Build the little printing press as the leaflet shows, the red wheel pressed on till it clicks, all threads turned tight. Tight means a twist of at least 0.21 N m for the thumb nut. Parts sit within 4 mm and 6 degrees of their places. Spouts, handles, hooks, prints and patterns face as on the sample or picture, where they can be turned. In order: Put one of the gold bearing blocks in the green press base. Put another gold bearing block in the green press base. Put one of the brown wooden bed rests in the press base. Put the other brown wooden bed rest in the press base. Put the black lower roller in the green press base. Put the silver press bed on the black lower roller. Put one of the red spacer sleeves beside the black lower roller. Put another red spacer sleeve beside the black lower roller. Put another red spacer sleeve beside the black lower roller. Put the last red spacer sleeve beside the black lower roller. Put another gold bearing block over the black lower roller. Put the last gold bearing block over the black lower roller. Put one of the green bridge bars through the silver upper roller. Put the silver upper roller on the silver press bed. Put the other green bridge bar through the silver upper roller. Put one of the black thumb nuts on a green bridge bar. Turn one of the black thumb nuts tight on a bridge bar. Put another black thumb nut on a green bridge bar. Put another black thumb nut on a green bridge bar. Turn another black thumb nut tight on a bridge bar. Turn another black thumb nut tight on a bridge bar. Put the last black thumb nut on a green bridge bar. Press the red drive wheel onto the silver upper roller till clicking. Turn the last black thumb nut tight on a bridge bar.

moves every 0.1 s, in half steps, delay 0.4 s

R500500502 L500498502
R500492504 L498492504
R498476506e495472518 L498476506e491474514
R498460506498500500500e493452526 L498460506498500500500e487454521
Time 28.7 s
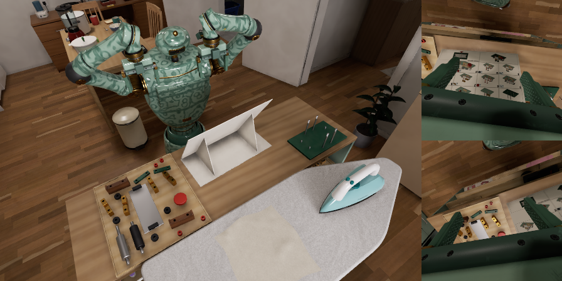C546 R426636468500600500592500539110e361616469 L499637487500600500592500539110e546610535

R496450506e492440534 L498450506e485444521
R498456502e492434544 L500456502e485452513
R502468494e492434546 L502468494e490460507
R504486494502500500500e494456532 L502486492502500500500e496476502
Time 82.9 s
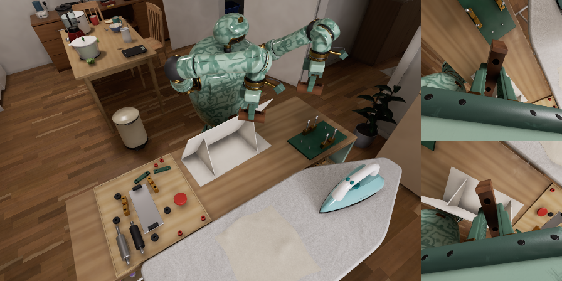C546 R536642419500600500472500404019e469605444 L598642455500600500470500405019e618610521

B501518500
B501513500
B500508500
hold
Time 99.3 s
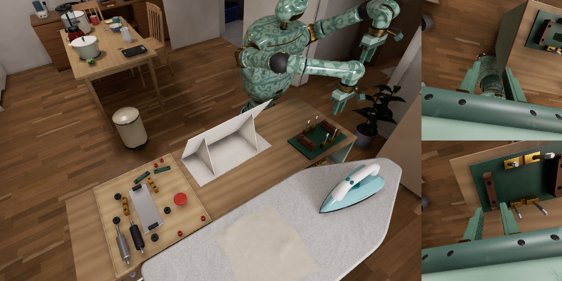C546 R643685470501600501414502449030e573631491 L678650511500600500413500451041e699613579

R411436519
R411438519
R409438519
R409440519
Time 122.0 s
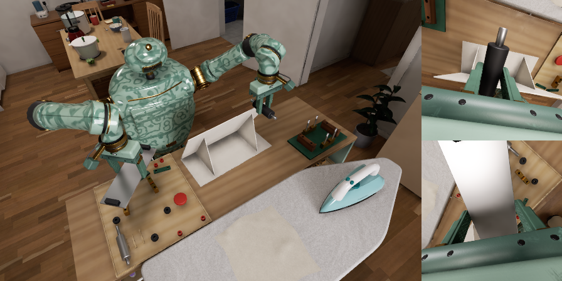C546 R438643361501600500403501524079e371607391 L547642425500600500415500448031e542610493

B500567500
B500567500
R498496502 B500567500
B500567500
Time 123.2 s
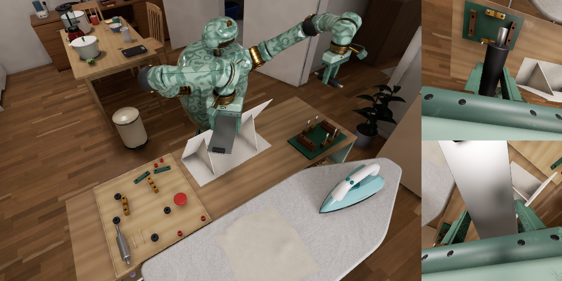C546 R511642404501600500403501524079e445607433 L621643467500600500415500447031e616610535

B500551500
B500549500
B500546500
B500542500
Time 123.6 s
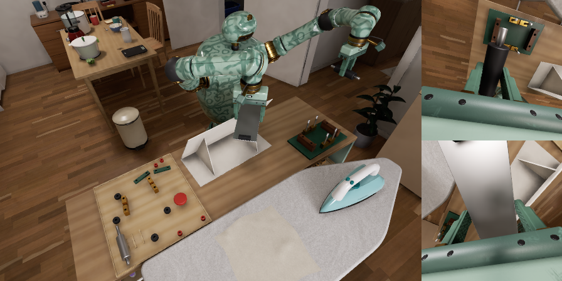C546 R536642418501600500403501524079e471607449 L645643481500600500415500448031e642610551

B500540500
B500536499
B499532499
B499528500
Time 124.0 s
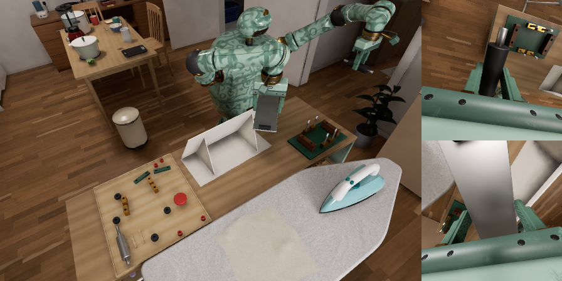C546 R551642427501600500403501524079e485607456 L661643490500600500415500448031e656610558

B500525500
B500521500
B500517500
B500512500
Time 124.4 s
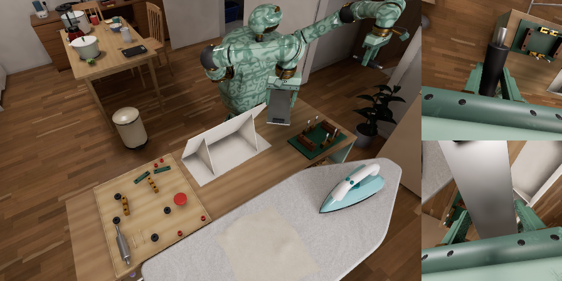C546 R564642435501600500403501525079e501607466 L674643498500600500415500448031e672610568

B500508500
B500504500
hold
hold
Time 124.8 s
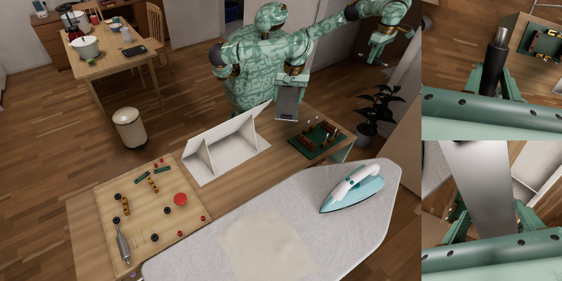C546 R571642438501600500403501525079e506607469 L681643502500600500415500448031e677610571

L496496500
L486500493
L471510482
L450522463
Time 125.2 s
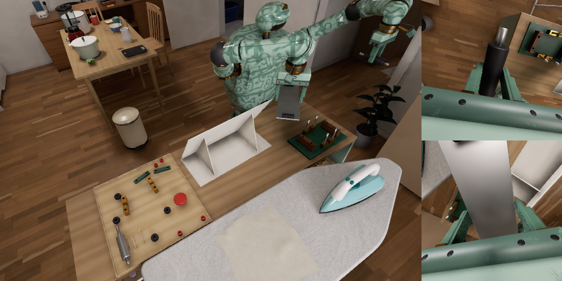C546 R572642439501600500403501525079e508607470 L682643502500600500415500448031e679610572

L431532448
L421538440
L417540439
L415542437
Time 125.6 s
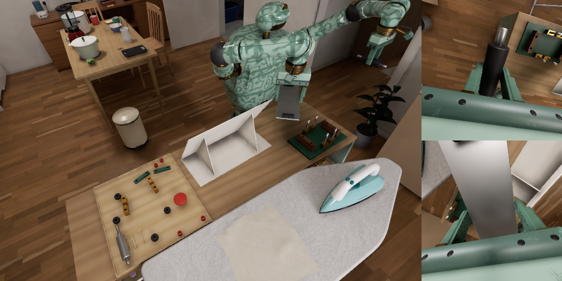C546 R572642439501600500403501525079e508607470 L678645499500600500415500448031e679611570

L415540437
L417540437500502500500
L419540438
L419542438
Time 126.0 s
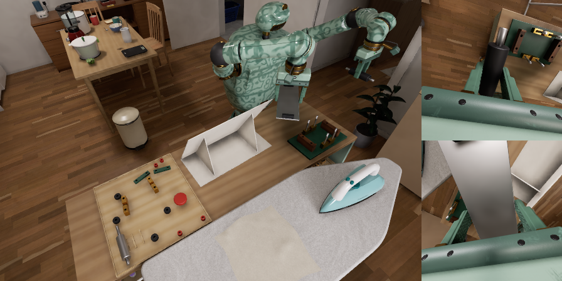C546 R572642439501600500403501525079e508607470 L659655484500600500415500448031e675615554

L417544437
L423548440
L427556444
L446572459
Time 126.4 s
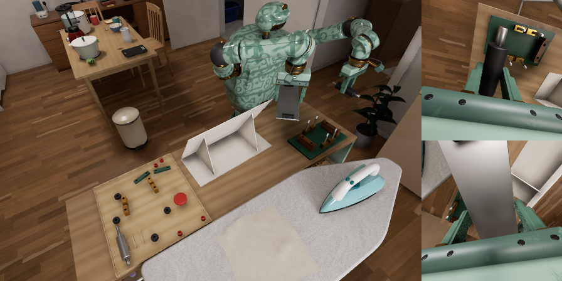C546 R572642439501600500403501525079e508607470 L644664473500600500414500449031e668619543

L465588474
L485590487498500500500
L496590498
L500586502
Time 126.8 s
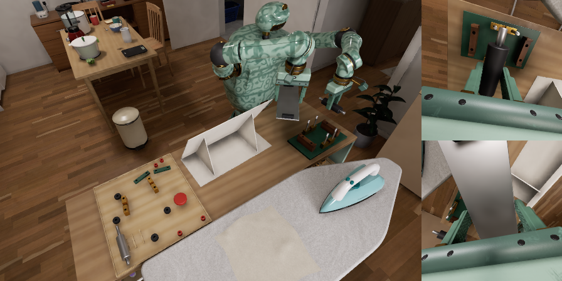C546 R572642439501600500403501525079e508607470 L628676460500600500414500449031e656626529

L500582502
L502562502
L502540502
L500520502
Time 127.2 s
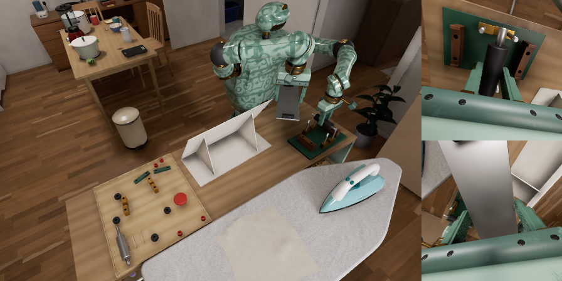C546 R572642439501600500403501525079e508607470 L624696458500600499414499449031e655637524

L500506502
hold
L500496502
hold
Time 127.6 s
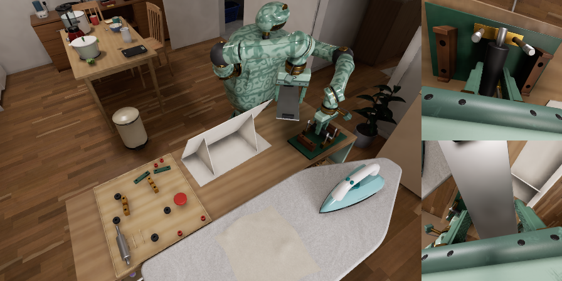C546 R572642439501600500403501525079e508607470 L625709457500600499414499449031e656646523

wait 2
L498496504
L498500504
L500504502
L500506502498500498500
L498506502
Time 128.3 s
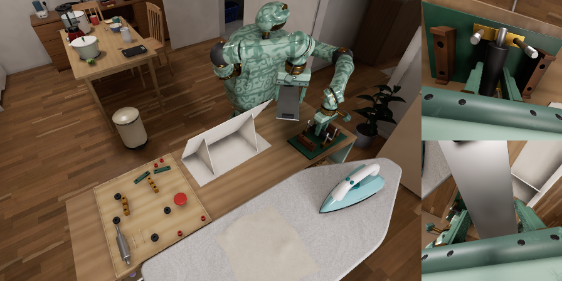C546 R572642439501600500403501525079e508607470 L625710457500600499414499449031e656647523

L498504502
L500504502
L500506502
L500506502
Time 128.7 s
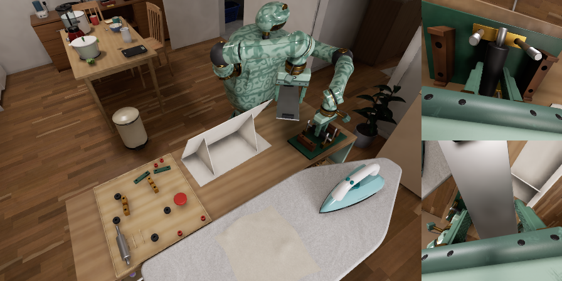C546 R572642439501600500403501525079e508607470 L625712458500600499414500449031e656648523

L498506502
L498506502
L498504502
hold
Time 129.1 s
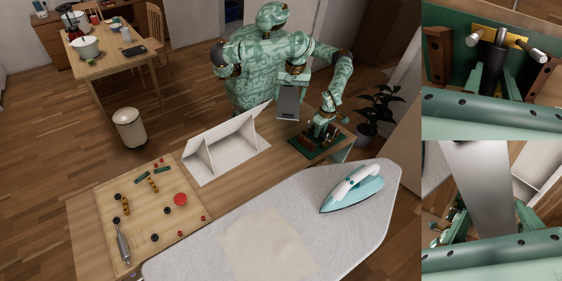C546 R572642439501600500403501525079e508607470 L625714458501600498414500449031e656649523

hold
hold
Re501486512
Re503476520
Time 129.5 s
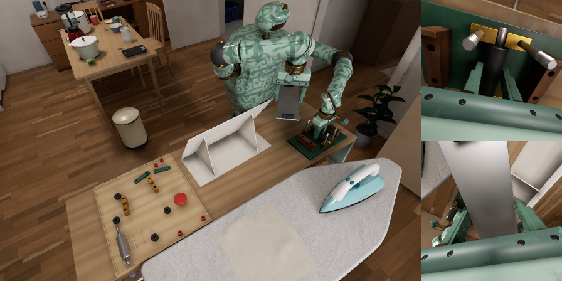C546 R572642439501600500403501525079e508607470 L625716458501600499414500449031e656650523

Re505476520
hold
hold
hold
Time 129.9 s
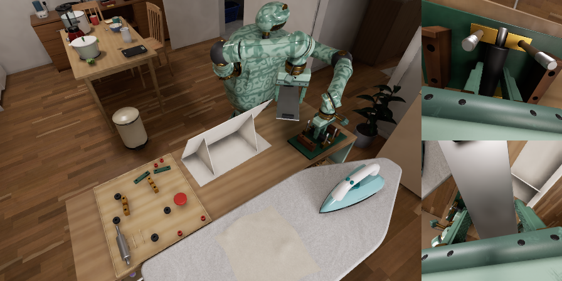C546 R572643439501600500403501525079e508605472 L625717458500600499414500449031e656650523

L500500500498500500510
L500498500
L500484500
L500466502
L500438502
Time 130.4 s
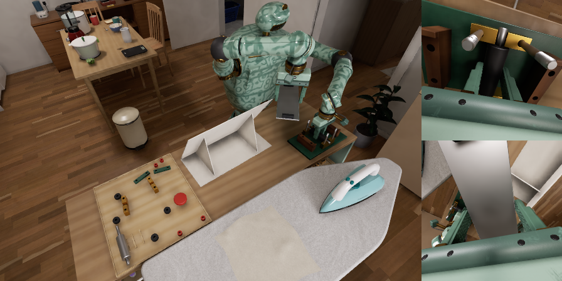C546 R572642439501600500403501525079e509603473 L624717458500600499414500449031e656650523

L498414504
L498396502
R500498502 L500394504
R512504507500504500500 L505398514500496500500
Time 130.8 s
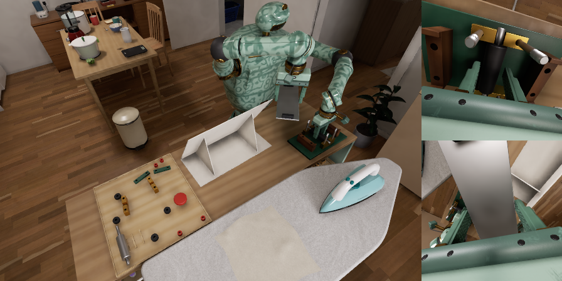C546 R572642439501600500403501525079e509603473 L625712458501600498414500449041e657646523

R527512513500510500500e515514487 L510406529500494500485
R551526521500516500500 L521418551502492500500
R571540528500522500500 L530432572502492500500
R582546532500526500500 L536444584502494500500
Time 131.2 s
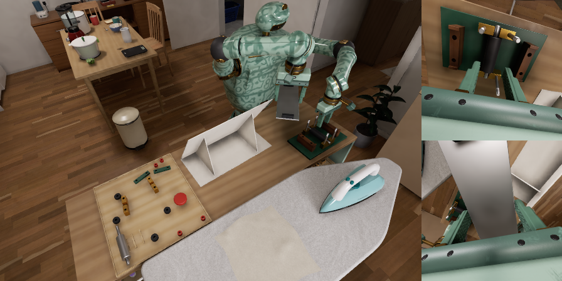C546 R572642439501600500403501525079e509603473 L625693458501600498414499449041e655637525

R588548535500528500500 L537448590502494500500
R588548535500528498500 L537452590502494500500e554478569
R586550533500528498500 L537454590
R586550533500528500500 L539456590502496500500
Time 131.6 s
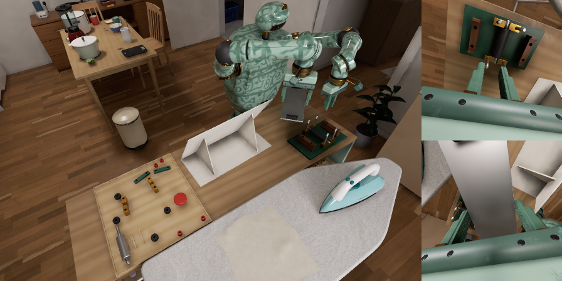C546 R581648443500600500406500535079e515607470 L629676467501600498417500444026e661626533

R586550533500530500500 L539456590502494500500
R584552533500530498500 L537456590502494500500
R580558530498530498500 L535456588502494500500
R569568526498532498500 L534460582
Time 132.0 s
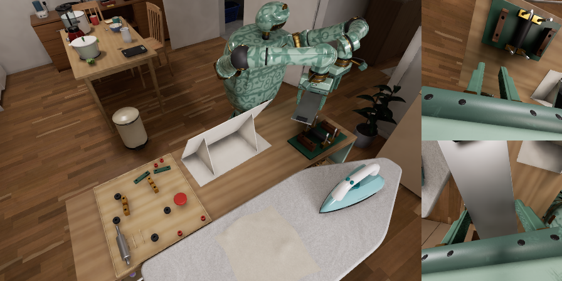C546 R600659449500600501416500554079e530612469 L637665485501600498419499441026e674620548

R555578523500534498500 L530464574504496500500
R531586514500530498500 L523474553
R510588505500524500500 L512484533502498500500
R498586500500514500500 L505492516
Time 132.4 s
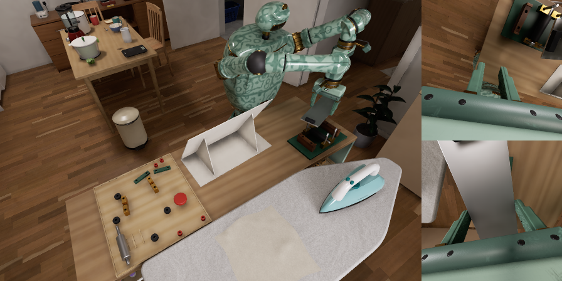C546 R618672456500600501430500571079e546619470 L645656504501600498422499438026e681617566

R498578500
R498558502
R498536502
R498518502
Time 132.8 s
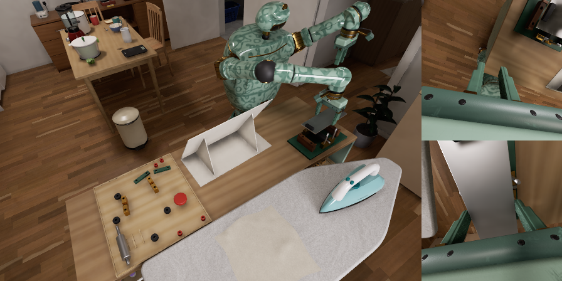C546 R626692459501600501448500586079e553632468 L651650516500600499423500436026e684615578

R498508502
hold
hold
hold
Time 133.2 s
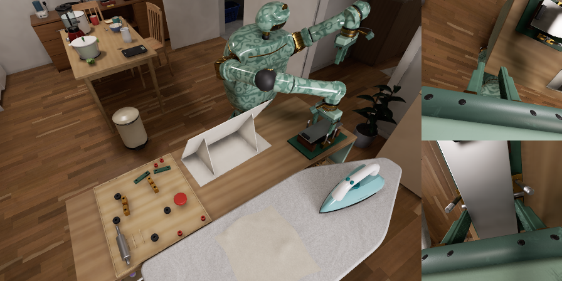C546 R626703459501600501449500586079e554637467 L651650516500600500423500436026e684615578

R500498500
R500502500
R500504502
R502506504
R502506504
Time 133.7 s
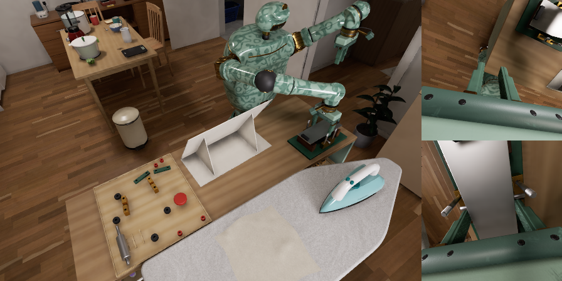C546 R626705459501600501449500586079e554637467 L651650516501600500423500436026e684615578

R500506502
R498506500
R498508502
R500506502
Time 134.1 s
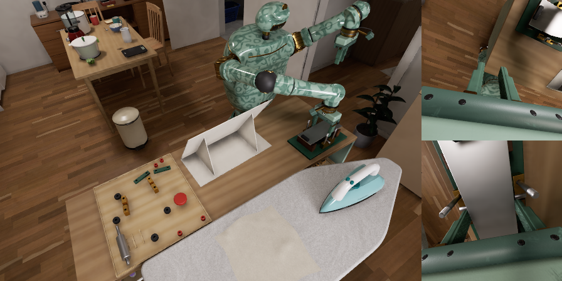C546 R626706460501600501449500586079e554638467 L651650516501600500423500436026e684615577

R500504502498500500500
R500502500
hold
hold
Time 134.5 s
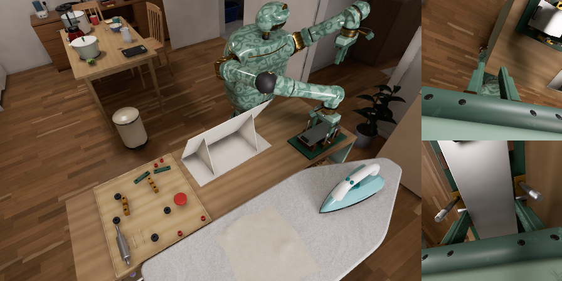C546 R626708460501600501449500586079e554639466 L651650516501600500423500436026e684615577

hold
R498500500500500500510
R498500500500500500506
hold
R500500502
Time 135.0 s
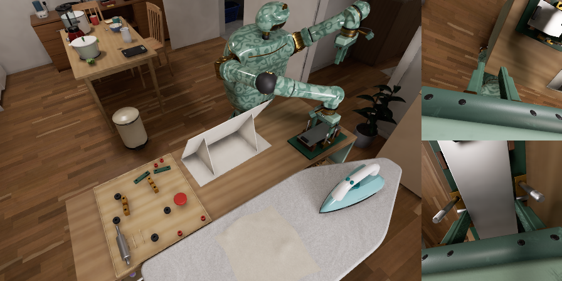C546 R626709460501600500449500586079e555640467 L651650516501600500423500436026e684615577

R500490502
R500474502
R500448500
R500420500
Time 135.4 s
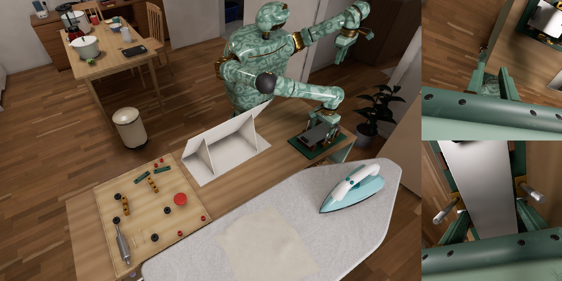C546 R626709459501600501449500586085e555640466 L651650516501600500423500436026e684615577

R500398502500498500500
R498388502500492500500
R496386502500488500500
R492388502500486500500
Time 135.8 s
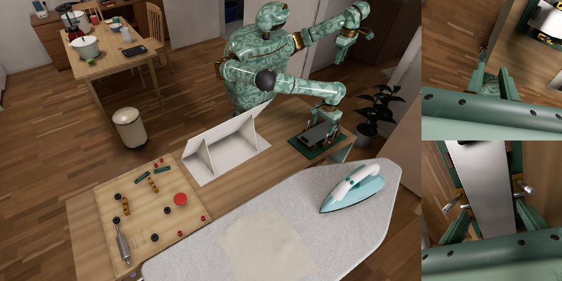C546 R626699459501600500449500586085e554634468 L651650516501600500423500436026e684615577

R476396501500482500500
R452406497500480500500
R426422494500480502460
R408440491500480502460
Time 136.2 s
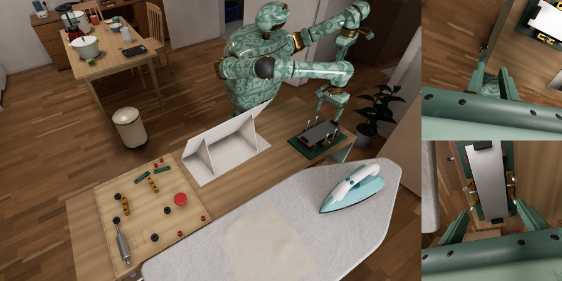C546 R626678460501600501444500583085e553625471 L651650516501600500423500436026e684615577

R398458491500480500463
R394468490500480500500
R390476490502480502500
R390478490502480502500
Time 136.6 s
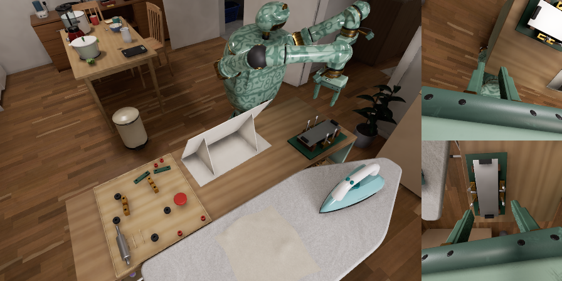C546 R614660459501600500432501574052e545614473 L651650516500600500423500436026e684615577

R390480490500482502500
R390480490500482502500
R390482490502482502500
R388482490502480502500
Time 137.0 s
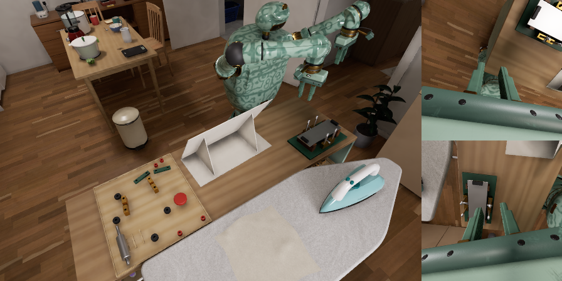C546 R592653456501600500422501563031e523608470 L651650516500600500423500436026e684615577

R388480490500480502500e407518513
R388480488500480502500e411530509
R392480488500482500500e419536510
R400484489500484502500e429530516
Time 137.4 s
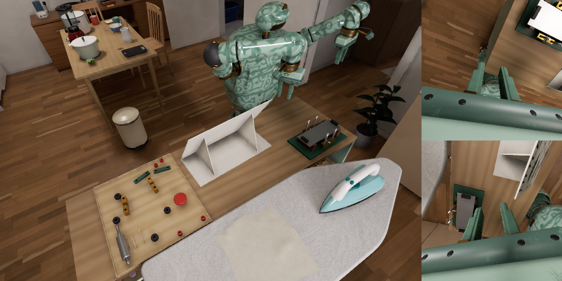C546 R569648454501600500414501551031e501607471 L651650516500600500423500436026e684615577

R420486492500486502500e447522515
R446490495500490502500e465516510
R470496496
R488500497
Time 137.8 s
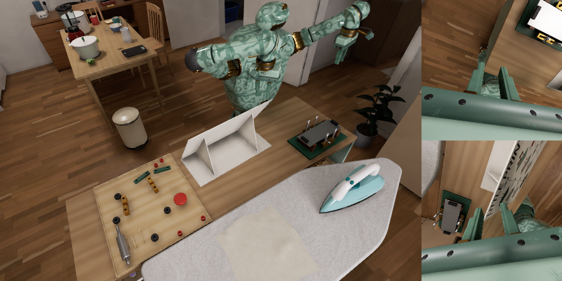C546 R546644452502600500408502539031e482613474 L651650516500600500423500436026e684615578

R496500500500500502500
hold
hold
B500499500
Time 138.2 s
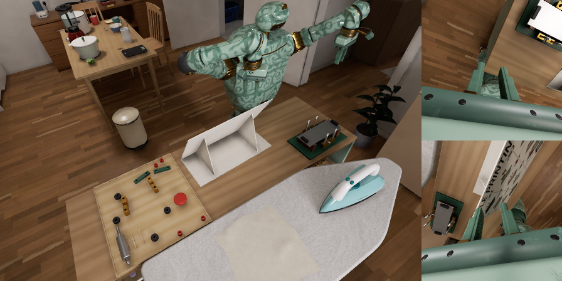C546 R536642451501600500406501533031e474617476 L651650516501600500423500436026e684615578

B499496500
B499491500
B498486500
B498482500
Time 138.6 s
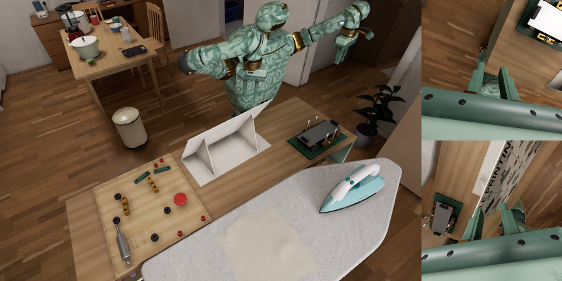C546 R536642451500600500406500533031e474616476 L651650516501600500423500436026e684615578

B497478500
B496473500
B495468500
B495464499
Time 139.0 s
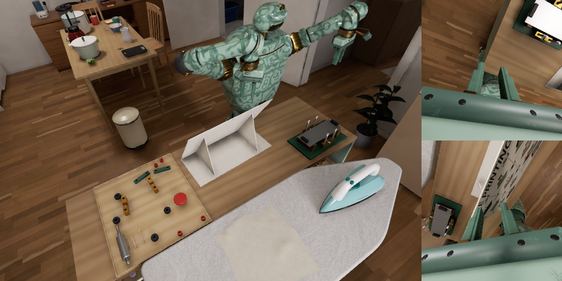C546 R532642449500600500406500533031e471616475 L647650515500600500423500436026e681615576

B495461499
B494458500
B494454500
B493451500
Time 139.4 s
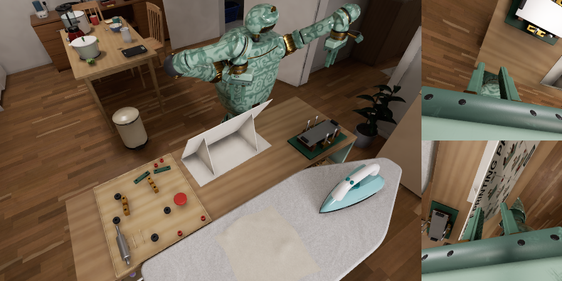C546 R521642445500600500406500533031e460616471 L635650510500600500423500436026e671615572

B493448499
B492446499
B492444500
B492442500
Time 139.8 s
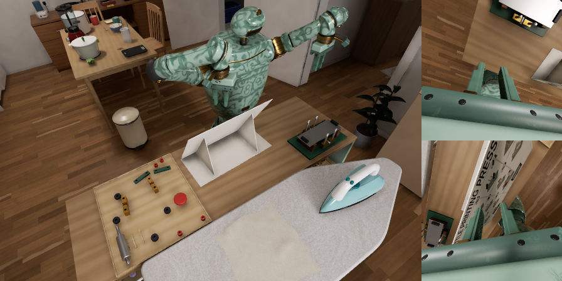C546 R503642438500600500406500533031e443616464 L618650503500600500423500436026e654615565

B492441500
B492441499
B492441499
B492440500
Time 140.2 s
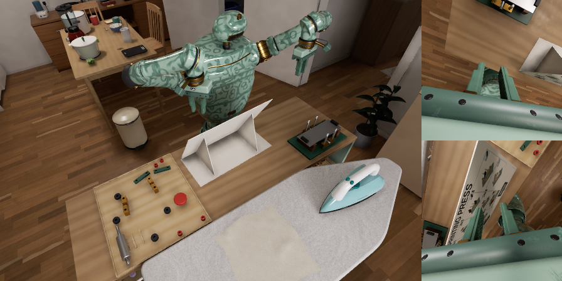C546 R481642429500600500406500534031e422616456 L596650494501600500423500436026e633615557

B492441500
B492442500
B492443499
B493445499
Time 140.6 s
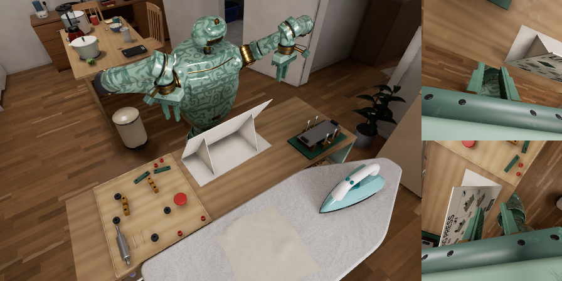C546 R457642420500600500406500534031e398616447 L572650485501600500423500436026e609615547

B493446500
B493449500
B493452499
B494455499
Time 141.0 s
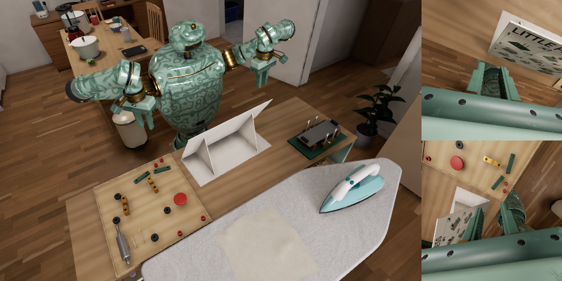C546 R434642410500600500406500534031e375616438 L549650475501600500423500437026e586615538

B494458500
B494461500
B495466500
B496469500
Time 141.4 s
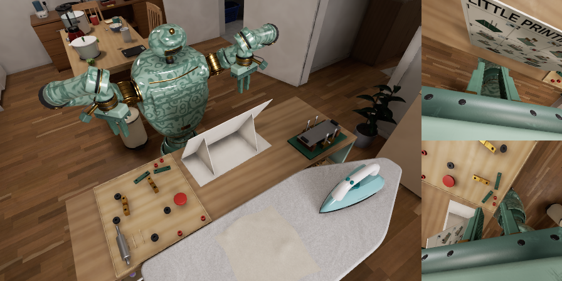C546 R413642402501600500406500534031e354616429 L529649467501600500423500437026e565615529

B497473500
B497478500
B497482500
B498486500
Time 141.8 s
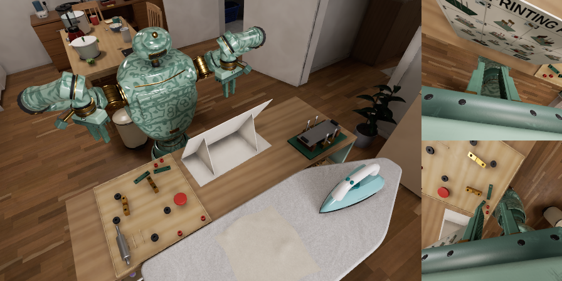C546 R398642397501600500406501534031e338616423 L513649461501600500423500437026e549615523

B499491500
L500500500
hold
hold
